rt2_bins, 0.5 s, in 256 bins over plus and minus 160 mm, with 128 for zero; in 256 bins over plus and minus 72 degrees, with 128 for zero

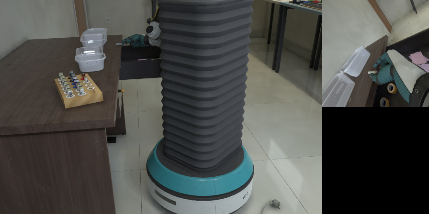R -4 -544 751, 73 -65 -20, -67 -74 -2, 11, tips 15 28 124, 15 65 126, 6 43 74, -9 40 65, -21 39 59. Base. Camera 1106 797 1141, -65 -63 -42, -68 73 -3

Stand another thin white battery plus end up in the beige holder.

0 129 127 119 128 128 128 232 128 130 128 128 128 128 128 128 129 128 128 129 128 128 129 128 128 128
